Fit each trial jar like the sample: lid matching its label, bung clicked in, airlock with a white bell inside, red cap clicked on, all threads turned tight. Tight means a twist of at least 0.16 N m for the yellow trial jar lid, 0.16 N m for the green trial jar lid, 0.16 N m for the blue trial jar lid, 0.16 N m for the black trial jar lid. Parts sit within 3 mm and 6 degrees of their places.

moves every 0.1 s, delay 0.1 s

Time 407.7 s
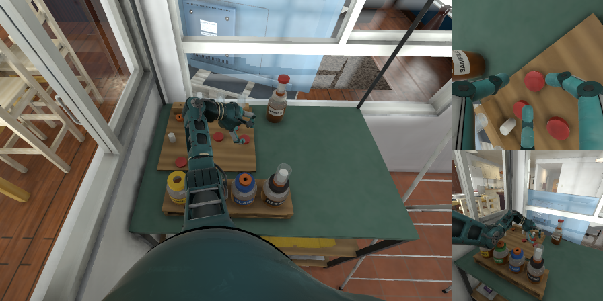C555 R521667391546587516418549469060t500461652i533519652m467519652e492622311 E492555

R502504501
hold
R500500500
R501501501
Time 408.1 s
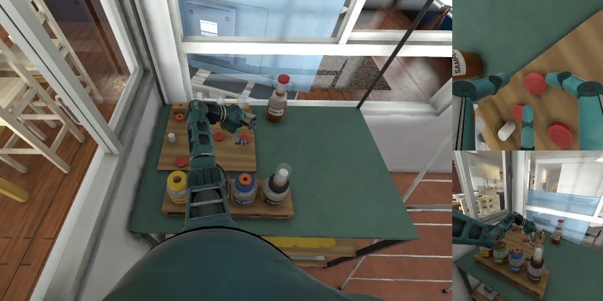C555 R522668391545587517418548469060t500461652i533519652m467519652e492623311 E492555

R504509503
R508517506
R509519505
R509517504
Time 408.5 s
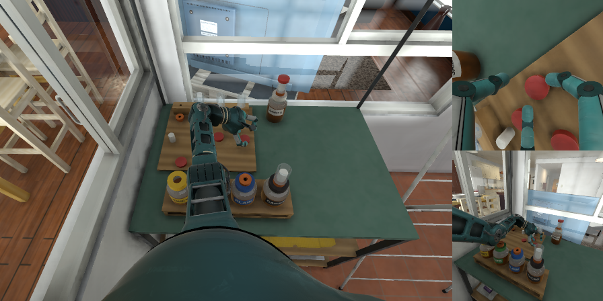C555 R525674393545588517418548469060t500461652i533519652m467519652e493620313 E492555

R505509502
hold
R500500500
hold
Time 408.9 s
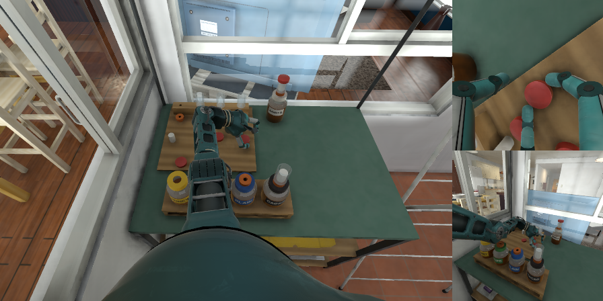C555 R526676393545587517418548469060t500461652i533519652m467519652e494618315 E492555

R500500500
Rt500502500i498499500m502499500
R500501500t500508500i493496500m507496500
Rt500503500i499499500m501499500
Rt500504499i494497499m505497499
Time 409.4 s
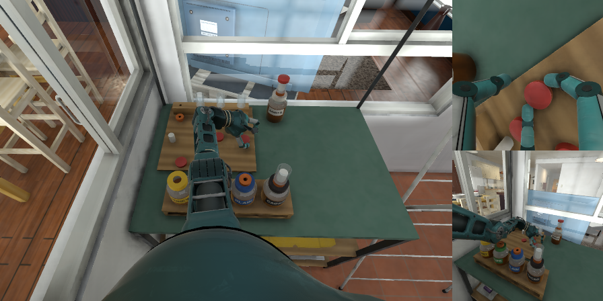C555 R526676393545587517418548469051t500467652i530517652m471517652e494618315 E492555

R499500500t500505498i492495497m508495497
Rm508495498
R500500500t500504499i492495498m508495498
Rt500502500
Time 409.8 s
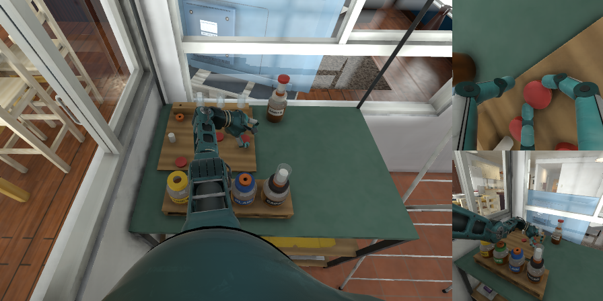C555 R526677393545587517418548469046t500471650i528516652m472516652e494618315 E492555

R500499500
R500495500
R500490499
R501479496
